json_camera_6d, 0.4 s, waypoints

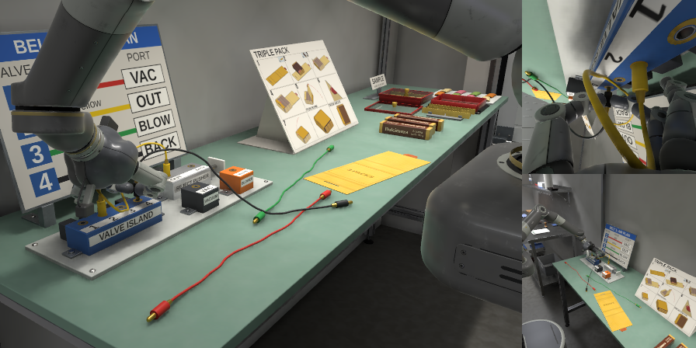R -227 29 911, 19 41 89, -97 -7 24, 6, tips 0 -17 159, 30 95 176, 0 12 161, -30 95 176. Camera 406, 1 -94 -34
{"arm": {"position": [-0.227, 0.029, 0.911], "rotation": [-0.160, 0.907, -0.389, -0.969, -0.068, 0.238], "gripper": 0.006, "thumb": [0.000, -0.017, 0.159], "index": [0.030, 0.095, 0.176], "middle": [0.000, 0.012, 0.161], "ring": [-0.030, 0.095, 0.176]}}

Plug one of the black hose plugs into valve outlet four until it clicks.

{"arm": {"position": [-0.228, 0.038, 0.914], "rotation": [-0.159, 0.907, -0.390, -0.969, -0.067, 0.239], "gripper": 0.000, "thumb": [0.000, 0.004, 0.145], "index": [0.030, 0.094, 0.176], "middle": [0.000, -0.020, 0.136], "ring": [-0.030, 0.095, 0.176]}}
